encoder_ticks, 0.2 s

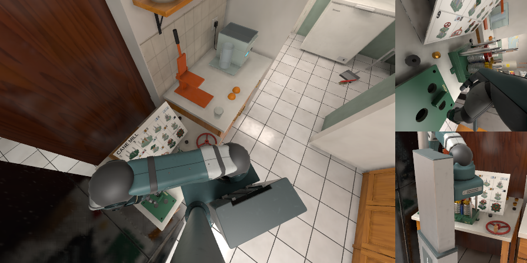R joints -85 62 96 62 127, 74 357 93, -50 -20 -84, 57 -81 -15, 35, tips 15 12 124, 15 82 125, 6 43 74. Torso joints 858. Base. Camera -2 152 929, 41 -15 -90, -35 -94 0
1083,2752,3144,2757,3490,35,15,12,124,15,82,125,6,43,74,858,0,0,2048

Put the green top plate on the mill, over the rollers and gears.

1072,2784,3113,2760,3506,35,15,12,124,15,81,125,6,43,74,858,0,0,2048
